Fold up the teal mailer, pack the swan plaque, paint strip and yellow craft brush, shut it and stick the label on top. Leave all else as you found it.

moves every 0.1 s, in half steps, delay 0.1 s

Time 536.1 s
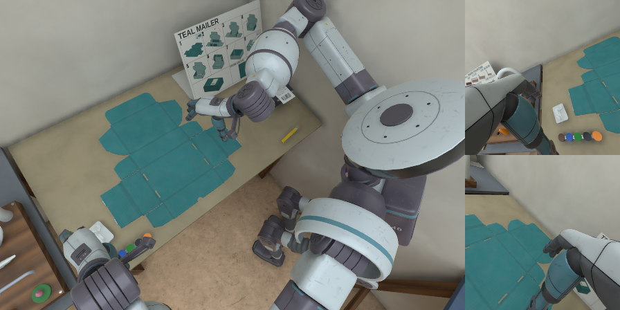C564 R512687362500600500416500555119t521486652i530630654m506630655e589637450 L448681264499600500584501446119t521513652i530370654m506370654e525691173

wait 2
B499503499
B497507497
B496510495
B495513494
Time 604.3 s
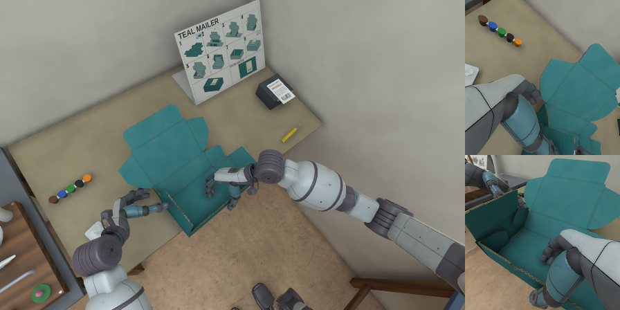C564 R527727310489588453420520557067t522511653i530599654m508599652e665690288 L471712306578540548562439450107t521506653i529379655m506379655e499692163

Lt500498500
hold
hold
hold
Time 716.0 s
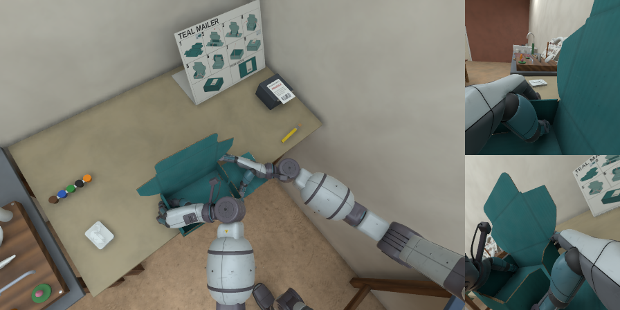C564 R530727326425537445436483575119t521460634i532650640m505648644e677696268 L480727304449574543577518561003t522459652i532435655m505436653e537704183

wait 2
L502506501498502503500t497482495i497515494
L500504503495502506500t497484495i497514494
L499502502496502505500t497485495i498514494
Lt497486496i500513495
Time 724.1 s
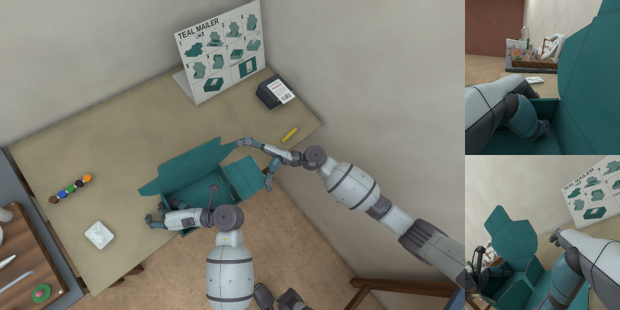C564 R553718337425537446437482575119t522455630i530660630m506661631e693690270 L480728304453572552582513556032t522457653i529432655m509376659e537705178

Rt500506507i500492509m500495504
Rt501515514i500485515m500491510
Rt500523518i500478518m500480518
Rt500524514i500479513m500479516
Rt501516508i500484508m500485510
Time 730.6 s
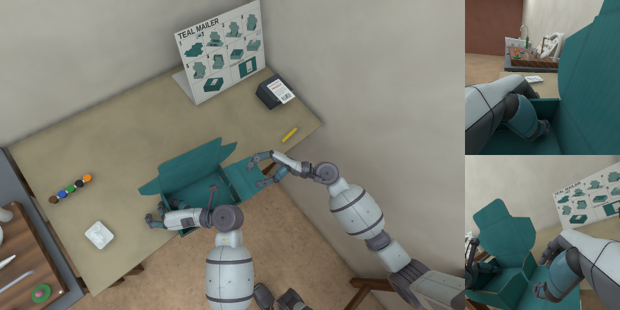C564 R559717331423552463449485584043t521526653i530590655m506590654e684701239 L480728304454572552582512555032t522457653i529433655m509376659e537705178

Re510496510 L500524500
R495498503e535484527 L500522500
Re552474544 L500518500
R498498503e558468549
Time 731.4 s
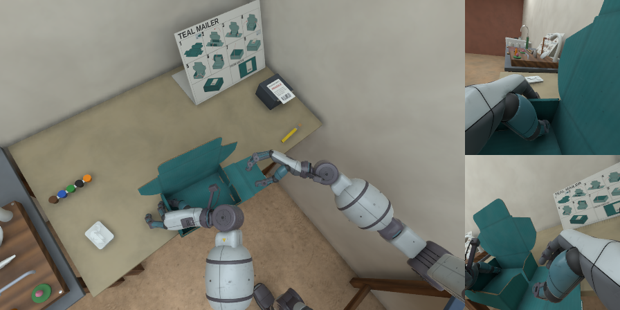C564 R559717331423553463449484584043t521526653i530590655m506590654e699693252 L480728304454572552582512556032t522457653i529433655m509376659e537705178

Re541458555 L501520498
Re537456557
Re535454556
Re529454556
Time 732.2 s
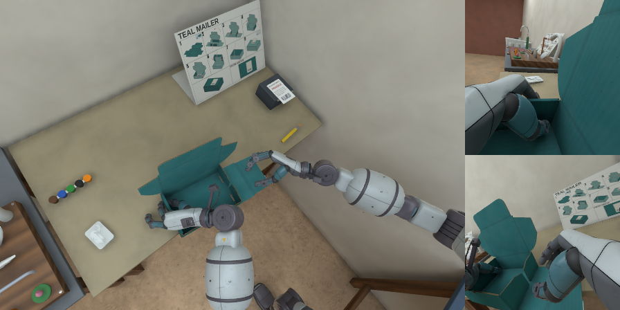C564 R559717331423553464449484585043t521526653i530590655m506590654e713674276 L480728304454572552582512556032t522457653i529433655m509376659e537705178

Re511456547
R500502500e508460545
R500504500497498500500e505464539
Re502470532
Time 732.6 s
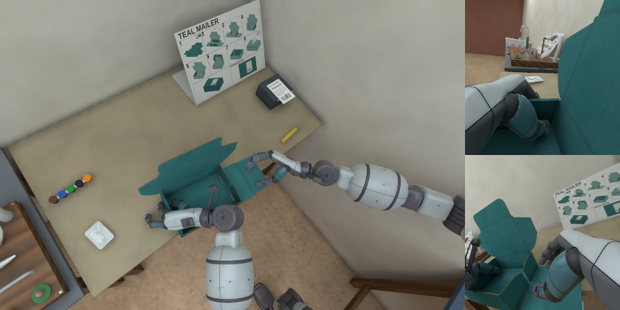C564 R559717331423553463449484585043t521526653i530590655m506590654e716665286 L480728304454572552582512556032t522457653i529433655m509376659e537705177

R498498503500500500500e502474527 L500522500
Re503478522
Re501482518
Re500484516 L500520500
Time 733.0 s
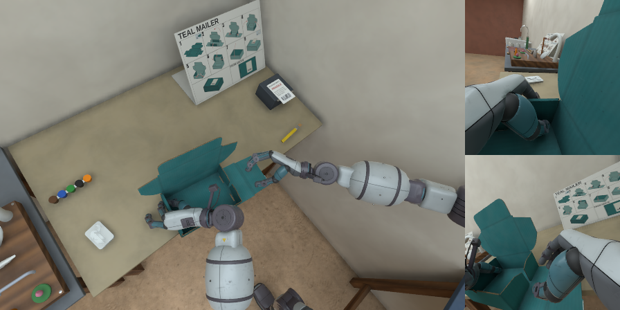C564 R559717331423552463449484585043t521526653i530590655m506590654e716659292 L480728304454572552582512556032t522457653i529433655m509376659e537705178

Re500488513
Re500492510
Re501492508
hold
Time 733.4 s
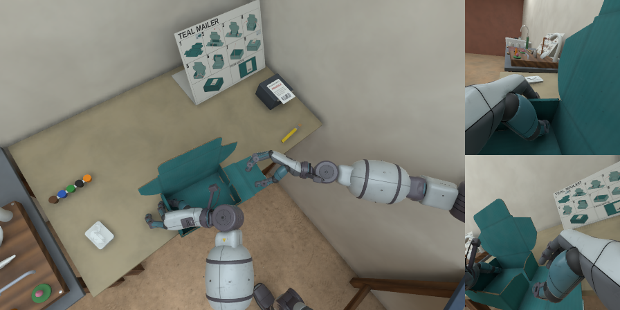C564 R559717331423552463449484584043t521526653i530590655m506590654e716657294 L480728304454572552582512556032t522457653i529433655m509376659e537705178

Re499490507
R500500497502504494500
R501496496506508489500
R499506502498500499500 L499502502500500500500
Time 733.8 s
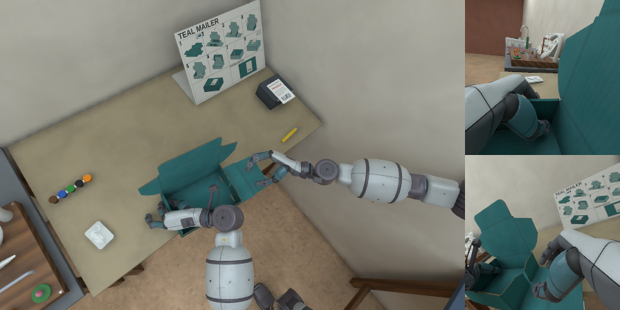C564 R559716331423553463449484584043t521526653i530590655m506590654e716655296 L480728304454572552582512556032t522457653i529433655m509376659e538705178

hold
hold
hold
L500504503
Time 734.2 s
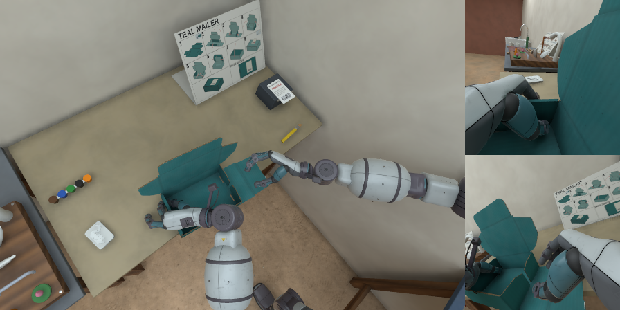C564 R558716331423553463449485584043t521526653i530590655m506590654e716654297 L480728304455572552582511556033t521458653i529433655m509376659e538705178

R500502503
hold
hold
Re503510490
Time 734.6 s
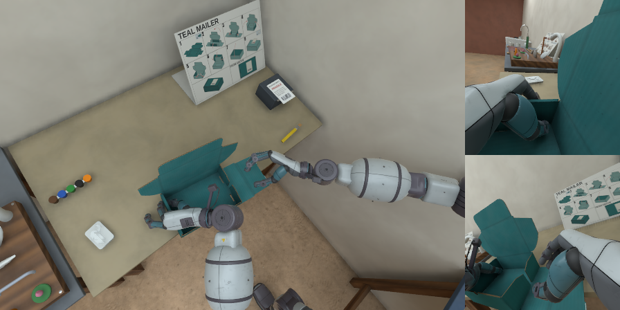C564 R558716331423553463449485584043t521526653i530590655m506590654e716654297 L480728304455572553582511556033t521458653i529433655m509376659e537705178

hold
hold
R500498503 L502500501500500500500
hold
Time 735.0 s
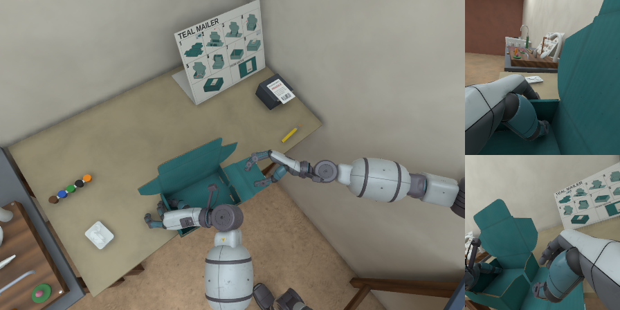C564 R558716331423553463449485584043t521526653i530590655m506590654e716654297 L480728304455572553582511556033t521458653i529433655m509376659e537705178

R503500505
hold
hold
L505504504
L505504507 B499501500
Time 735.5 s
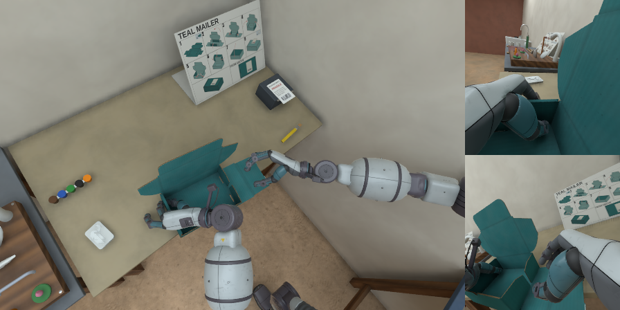C564 R558715331424553463449485584043t521526653i530590655m506590654e716653297 L479727304455572553582511556033t521458653i529433655m509376659e537705178

L509502512 B498504500
L510502516 B496507500
L511502519 B495509500
L508500519 B494511500
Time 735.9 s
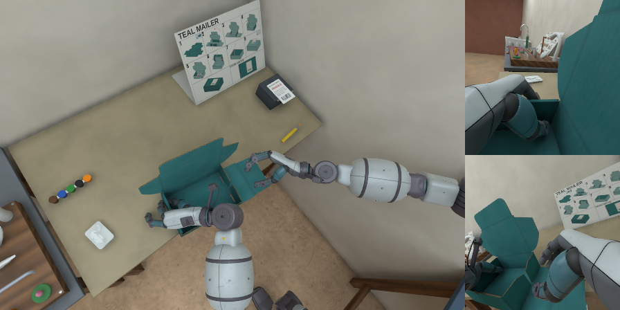C564 R558716330424553463449485584043t521526653i530590655m506590654e715653296 L480728305455572552582511556033t521458653i529433655m509376659e538705178

L510502523 B493513500
L510502526 B493514500
L512502527 B493513500
L512502527 B493513500
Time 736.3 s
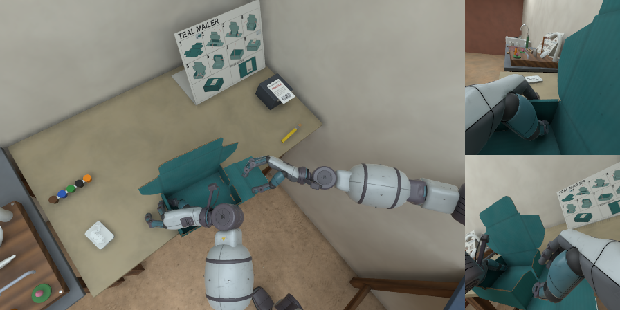C564 R555716325424553463449485584043t521526653i530590655m506590654e713653291 L480728305455572552582511556033t521458653i529433655m509376659e537704178

L512502527 B493512500
L511502521e499494520 B494511500
R500502500 L509500517 B495509500
L506502515 B496507500
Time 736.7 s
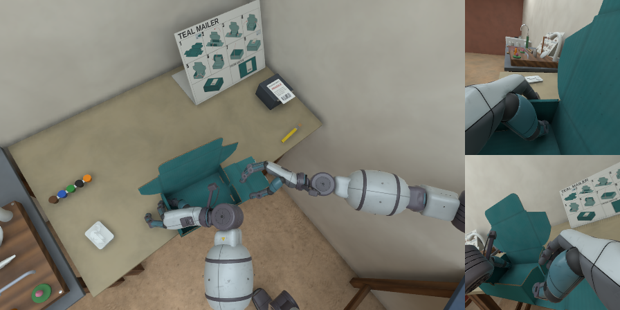C564 R553716319424553463449485584043t521526653i530590655m506590654e711653285 L480728305455572552582511556033t521458653i529433655m509376659e536703178

L504502511 B497505500
hold
hold
hold
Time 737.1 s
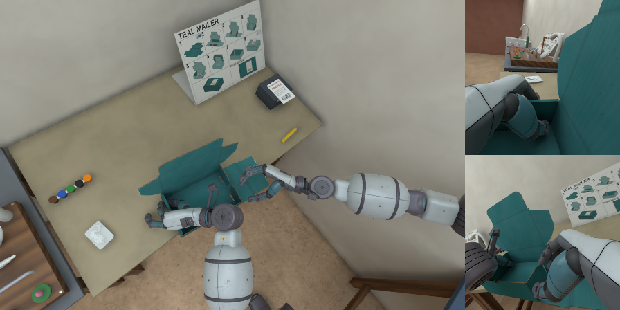C564 R552716317424553463449485584043t521526653i530590655m506590654e710654283 L480727304455572552582511556033t521458653i529433655m509376659e535702177

L500500500500500500500
R500500500 L500500500
hold
Re500510490
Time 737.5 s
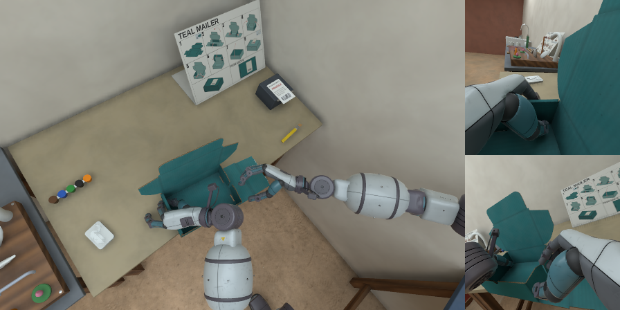C564 R552716317424553463449485584043t521526653i530590655m506590654e710654283 L480727304455572552582511556033t521458653i529433655m509376659e535702178

Re501516483
Re501520480
Re500526474
Re500536464
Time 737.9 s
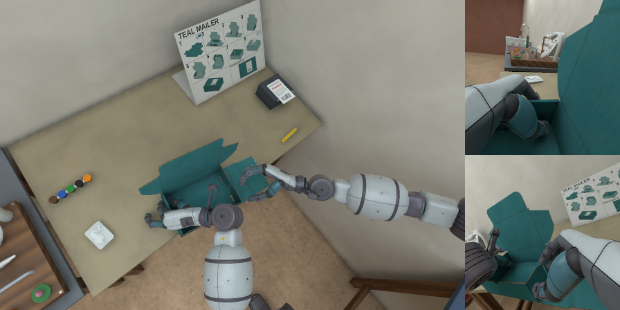C564 R552716317424553463449485584043t521526653i530590655m506590654e710656280 L480727305455572553582511556033t521458653i529433655m509376659e535702177

Re498546455
R500500500e494552447
Re489556440
Re482558435
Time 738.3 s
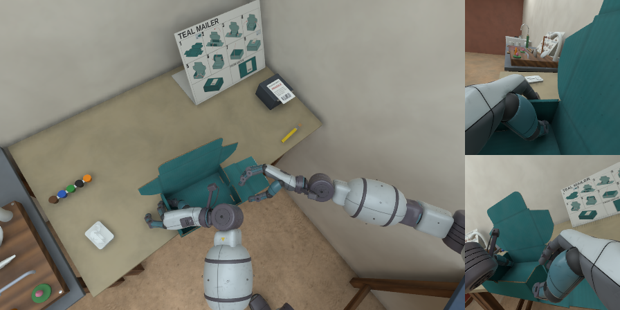C564 R552716317424553463449485584043t521526653i530590655m506590654e709665271 L480728304455572552582511556033t521458653i529433655m509376659e535703177

Re478560431
Re472562429
R500500503e466562430
Re459560429
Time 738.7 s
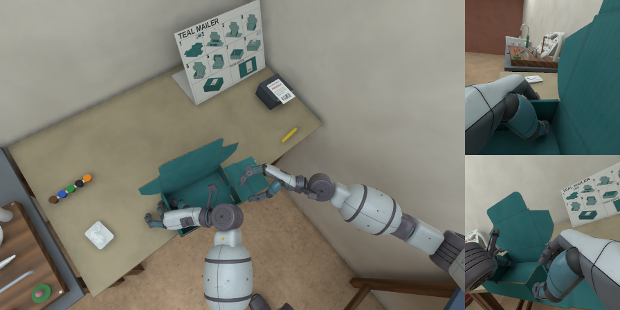C564 R552716317424552463449485584043t521526653i530590655m506590654e705678257 L480727304455572553582511556033t521458653i529433655m509376659e535702177

R500500503503500500500e455558428
Re447556428
Re442554428
Re453538447
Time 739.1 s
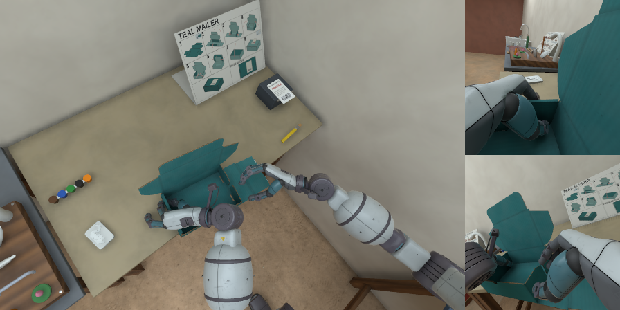C564 R552716317424553463448485584043t521526653i530590655m506590654e695690242 L480728304455572552582511556033t521458653i529433655m509376659e535703177

R500500500
hold
hold
hold
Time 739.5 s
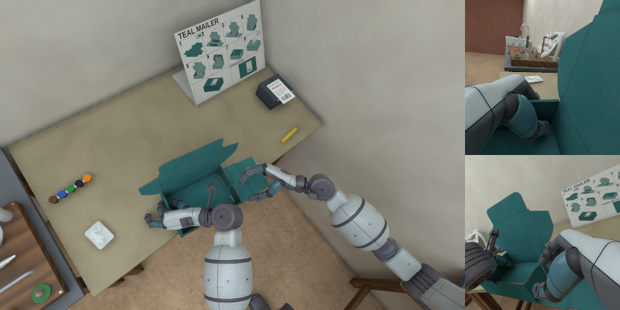C564 R552716317424553463448484584043t521526653i530590655m506590654e689695235 L480727304455572553582511556033t521458653i529433655m509376659e535702177

hold
R508496499505512491500e506502482 L500500500500502500500
R517492501509522482500 L500500500500504500500
R523488500512528479500 L498500499500504500500
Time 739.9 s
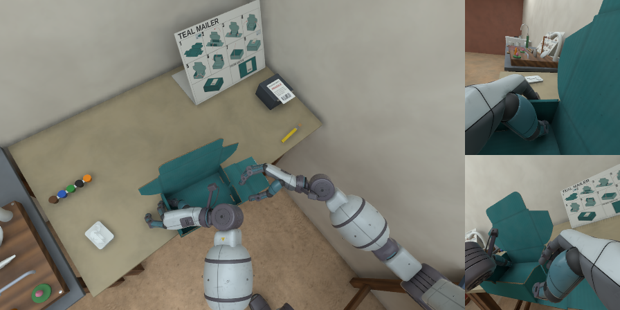C564 R553716317424555466450485586043t521526653i530590655m506590654e690695234 L480728305456572553583510555033t521458653i529433655m509376659e535702177

R523486500513528477500 L498500499500504500500
R523488500513528477500 L498502499497504500500e483498492
R520488503513528477500 L498502499497506500500e473496492
R520490503513528477500 L500500500500504500500e472496490
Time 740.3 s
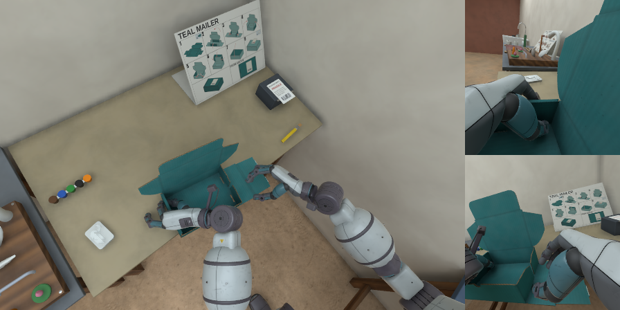C564 R558714318429569485465484592043t521526653i530590655m506590654e686699221 L480728304457573553584510553033t521458653i529433655m509376659e533703176

R522492502513528477500e450518437 L500504500502504501500e475496490
R522492502513528477500e465512454 L500506500503502502500e482498491
R520490503513528477500e469508465 L500506500505502504500e492500491
R519492502513528477500e468508470 L501510498505502504500
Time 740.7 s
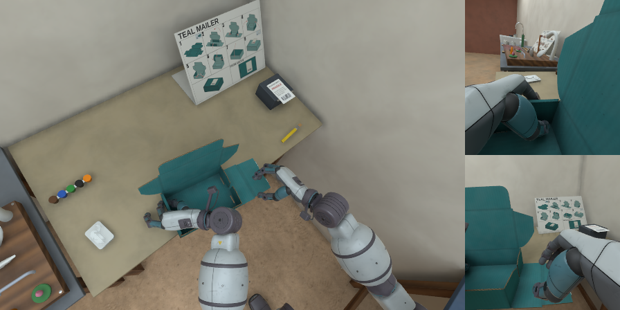C564 R563713320440580505481480596043t521526653i530590655m506590654e676703208 L480728304458572555585510551033t521458653i529433655m509376659e529702175

R517492501513528477500e469508475 L501512498505502504500
R519492502511528476500e469508481 L500514497508500503500
R518492504511526476500e472508488 L498516499509500505500
R516490505513526477500e474506495
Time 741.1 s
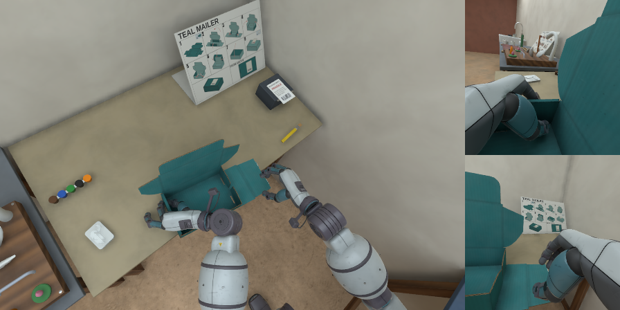C564 R568711321456587523497473596043t521526653i530590655m506590654e670704202 L480728304458571557586510551033t521458653i529433655m509376659e528702173

R515494504512526479500e477506500
R508494503508518486500e483504505 L498516499
Re492502504
hold
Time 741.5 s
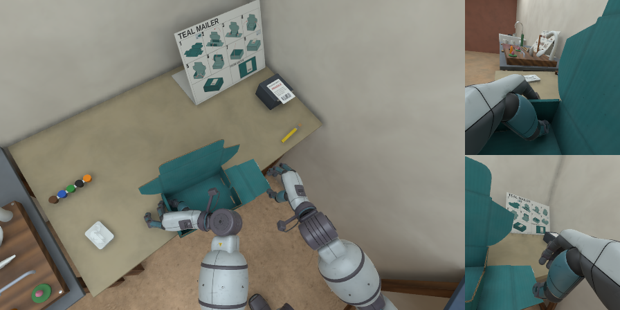C564 R572710322473589535509466594043t521526653i530590655m506590654e666705201 L480728304458571557586510551033t521458653i529433655m509376659e528702174

hold
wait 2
R496496502
hold
R498496503
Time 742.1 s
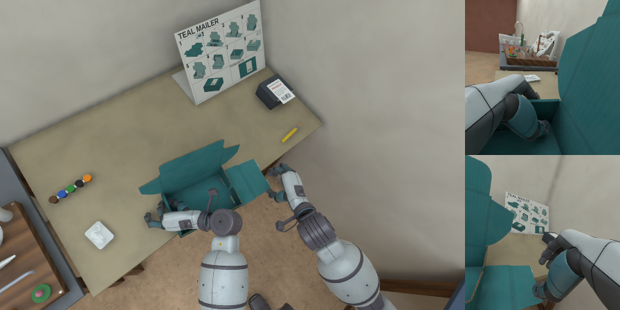C564 R572710322474590536509465593043t521526653i530590655m506590654e665706202 L480728304458571557586510551033t521458653i529433655m509376659e528702174

hold
hold
hold
R510518497512502504500e536490480
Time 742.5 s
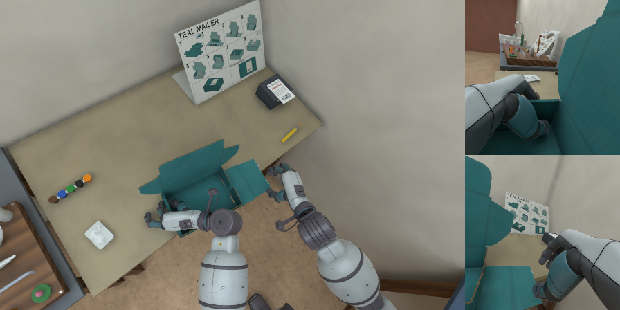C564 R572709322474590536509465593043t521526653i530590655m506590654e665706202 L480728304458571557586510551033t521458653i529433655m509376659e528702174

R523536493525502510500e567478461
R531548489531502512500e572474447
R530546488533502513500e553476443
R526548490534502514500e533478442
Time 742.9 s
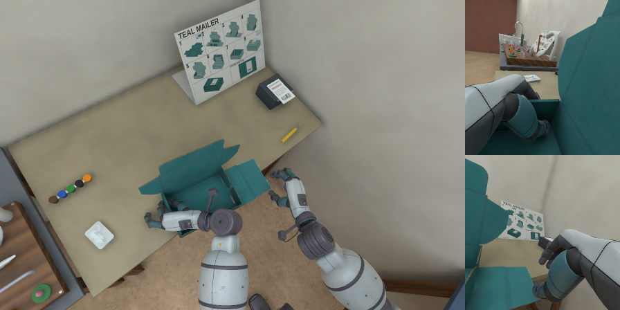C564 R577716321469580551513451586043t521526653i530590655m506590654e675702195 L480728304458571557586510551033t521458653i529433655m509376659e528702173

R525550491534502514500e517484447
R518554494533500513500e512488469
R511558496531498509500e522492505
R500552503529494508500e536494549
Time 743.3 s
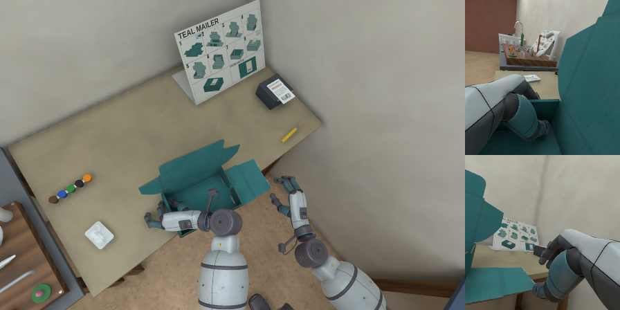C564 R581726320463563568520433572043t521526653i530590655m506590654e681699186 L480728304458571557586510551033t521458653i529433655m509376659e528702173

R494546508527494508500e542496576
R489530520518496506500e523502571
R486516527510498503500e498508547
R480504532
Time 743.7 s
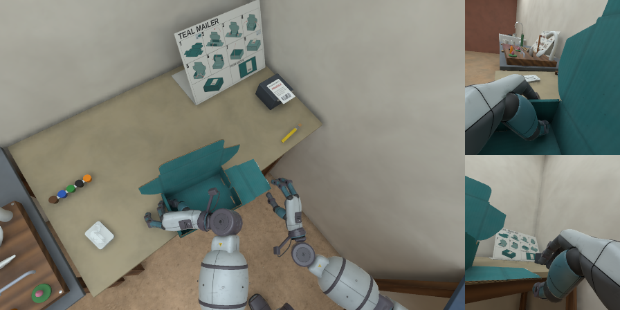C564 R580733323458549577521423561043t521526653i530590655m506590654e687698198 L480728304458571557586510551033t521458653i529433655m509376659e528702173

R480498532
R487498523
R495500509
hold
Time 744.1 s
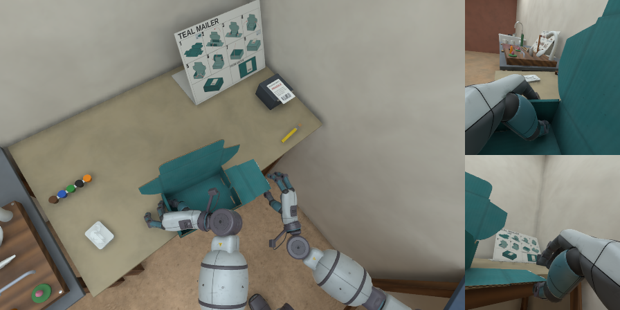C564 R577733328458548577521423560043t521526653i530590655m506590654e683700203 L480728304458571557586510551033t521458653i529433655m509376659e528702173

hold
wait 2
R500502500
R500504500
hold
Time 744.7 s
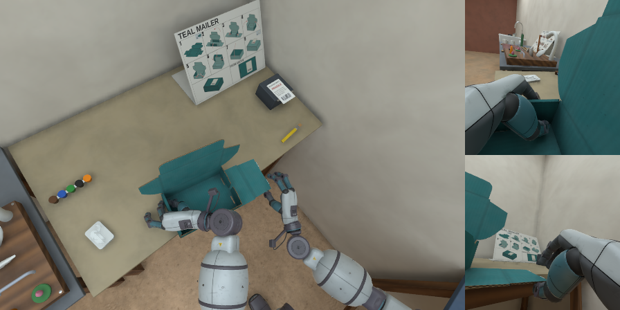C564 R577733328458548577521423560043t521526653i530590655m506590654e684700203 L480728304458571557586510551033t521458653i529433655m509376659e528702173

hold
hold
R499470507491504508500 L498518499
R502442514482508519500 L498520499509500507500
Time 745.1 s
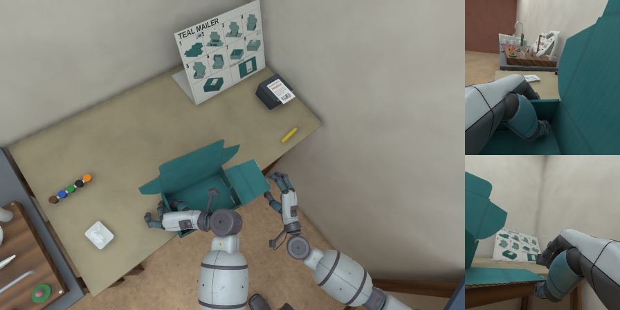C564 R577731328458549576523425561043t521526653i530590655m506590654e683700202 L480728304458571557586510551033t521458653i529433655m509376659e528702173

R499434514479510524500e480504477 L500522497512500507500
R496446512477510525500e493502499 L500524497512500507500
R491454511476510527500e488506503
R491462508473510527500e490506513
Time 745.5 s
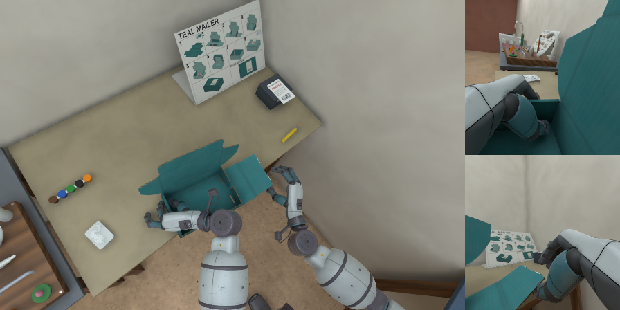C564 R577720330454552571538439569044t520525653i530590655m506590654e680701199 L480728304458571557586509551033t521458653i529433655m509376659e528702173

R489464507473510527500t501502500e496504528
R487466507475510526500t502502500e489506524
R481472505473510525500e472510513
R475474503472510526500e475510526
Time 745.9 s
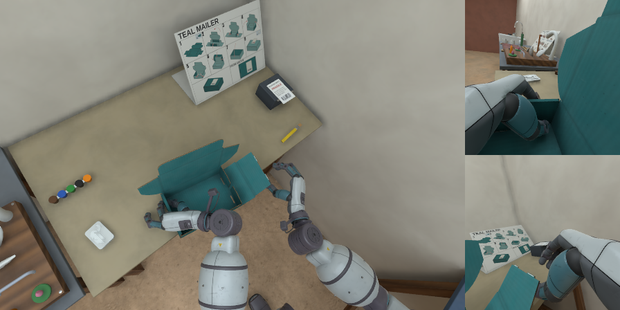C564 R574713331448556565553462576043t521526653i530590655m506590654e679702203 L480728304459571557586510550033t521457653i529433655m509376659e528702173

R472478500472510526500e483508540
R472482500473510525500e475510531
R472480500473508525500e462512516
R470478499472508526500e468510528
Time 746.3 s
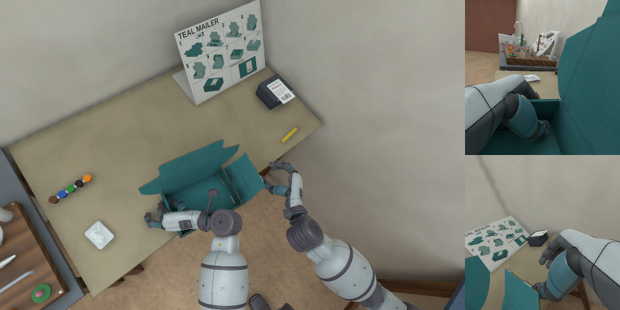C564 R569708330441557557563489577043t521527653i530590655m506590654e674704208 L480728304458571557586510550033t521457653i529433655m509376659e528702173

R467486497470510525500e475508539
R466494498471510523500e466508534
R461498497471510523500e467506538
R461500495470510522500e471504540
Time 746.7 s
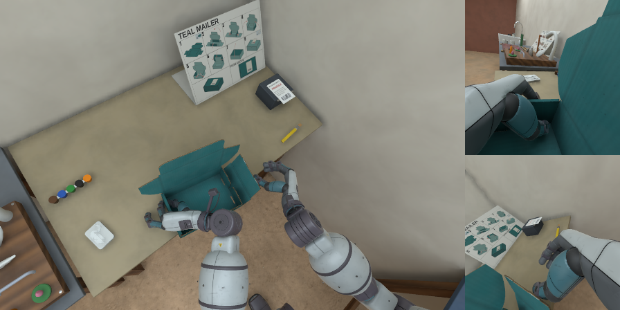C564 R562705329434556550568517572042t522527653i530590655m506590654e667705214 L480728304458571557586510550033t521457653i529433655m509376659e528702173

R461498495470510522500t501499499e476502550
R462502496470510522500e474502543
R460506496470510522500e476500547
R454506497470510522500t500498500e463502537
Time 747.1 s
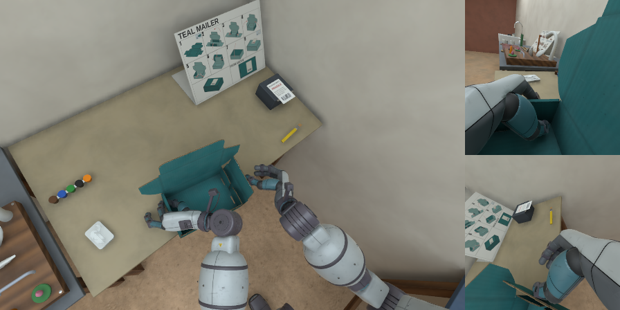C564 R554705327428554544568543560042t522527652i530590655m506590654e662706222 L480728304458571557586510550033t521457653i529433655m509376659e528702173

R451510497468510521500t500498501e455504528
R450514496469510519500e458502533
R446516498474510513500e461498543
R445518502483510505500t499499500e465494554
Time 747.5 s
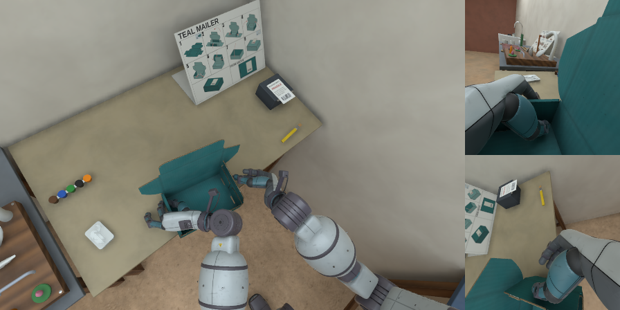C564 R542707325423551538564565541043t522526653i530590655m506590654e652706231 L480728304458571557586510550033t521457653i529433655m509376659e528702173

R444520507497508490500e457494551
R445524508509506476500e446494539
R457520506518504468500e447496532
R469512506520502468500t498498501e460494527
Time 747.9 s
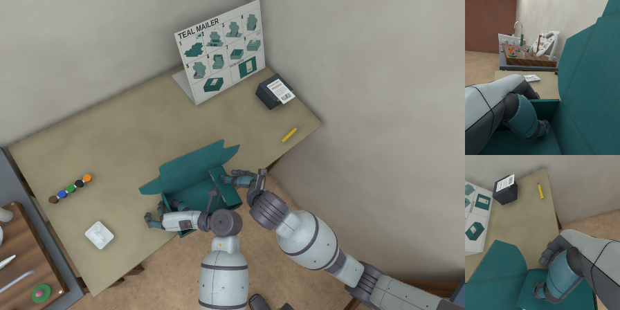C564 R533711326430557543571558539043t522526653i530590655m506590654e645705238 L480728304458571557586510550033t521457653i529433655m509376659e528702173

R486510504512502479500e479496517
hold
Rt498500500
Rt499501500
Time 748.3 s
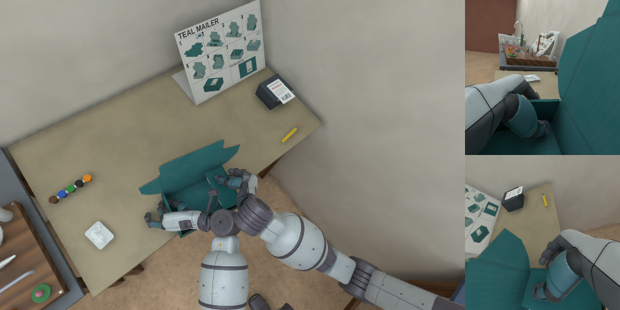C564 R531712327438562548578546542046t522524654i530590655m506590654e640704242 L480728304458571557586510550033t521457653i529433655m509376659e528702173

Rt498502499 Lt500504501i501502500m497495496
Lm497499496
Rt498502499 L498520499i500503499m498503497
Rt498503500 L497506498512508507500m500508499
